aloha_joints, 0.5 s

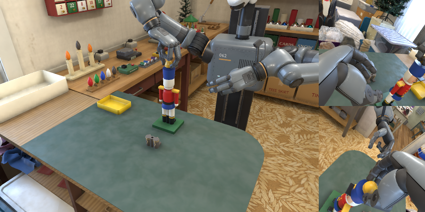R joints 133 90 -103 101 151 -79 -45, 482 -208 295, -1 0 -100, 13 99 0, 24, tips 16 27 123, 25 67 124, 6 67 124, -13 40 65. L joints 79 80 -66 114 -58 28 -133, 493 -20 245, -20 -82 -53, -97 24 -1, 36, tips 17 -20 123, 26 -73 125, 6 -73 124, -13 -41 66. Torso joints 486. Camera 1259 127 604, -77 -38 -51, -43 90 -1
[1.376, 1.399, -1.156, 1.995, -1.011, 0.487, -2.328, 0.38, 0.017, -0.020, 0.123, 0.026, -0.073, 0.125, 0.006, -0.073, 0.124, -0.013, -0.041, 0.066, 2.325, 1.565, -1.802, 1.764, 2.627, -1.385, -0.784, 0.25, 0.016, 0.027, 0.123, 0.025, 0.067, 0.124, 0.006, 0.067, 0.124, -0.013, 0.040, 0.065, 0.486]

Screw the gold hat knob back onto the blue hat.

[1.375, 1.400, -1.155, 1.996, -1.011, 0.487, -2.329, 0.38, 0.017, -0.020, 0.124, 0.026, -0.073, 0.125, 0.006, -0.073, 0.124, -0.013, -0.041, 0.066, 2.537, 1.751, -1.915, 2.225, 1.919, -1.202, 0.599, 0.08, 0.018, 0.041, 0.120, 0.025, 0.061, 0.123, 0.006, 0.059, 0.122, -0.013, 0.040, 0.059, 0.486]
